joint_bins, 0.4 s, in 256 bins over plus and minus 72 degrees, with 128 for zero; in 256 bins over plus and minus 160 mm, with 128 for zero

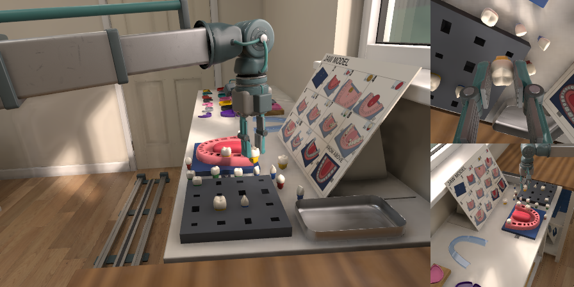R joints 65 92 129 128 -1 -92 87, 350 -651 99, -1 -1 -100, 47 -88 0, 23. Torso joints 610. Base. Camera -227 -573 338, 93 1 -36, -1 -100 -6

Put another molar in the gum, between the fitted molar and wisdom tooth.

118 128 135 135 128 128 78 0 128 128 128 128
